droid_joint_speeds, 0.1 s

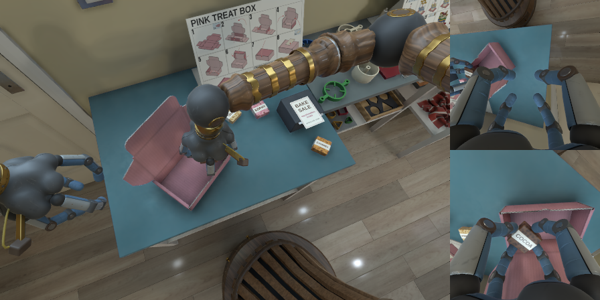R joints 42 65 -101 111 59 -88 20, 594 -99 113, 7 0 -100, 62 78 4, 50, tips 0 -34 179, 33 0 178, 0 36 179, -37 0 178. L joints 47 84 -99 92 101 -76 -29, 690 201 217, -15 -27 -95, -33 92 -21, 63, tips 0 41 179, 41 0 179, 0 -42 179, -42 0 179. Torso joints 457. Base. Camera 388 53 763, 26 -28 -93, -71 -71 2

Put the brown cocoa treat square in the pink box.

[-0.09, 0.01, 0.04, -0.07, 0.04, 0.01, -0.10, 0.82, 0.000, 0.000, 0.000, 0.000, 0.000, 0.000, 0.000, 0.000, 0.000, 0.000, 0.000, 0.000, 0.00, 0.00, 0.00, 0.00, 0.00, 0.00, 0.00, 0.68, 0.000, 0.000, 0.000, 0.000, 0.000, 0.000, 0.000, 0.000, 0.000, 0.000, 0.000, 0.000, 0.001, 0.000, 0.000, 0.00]
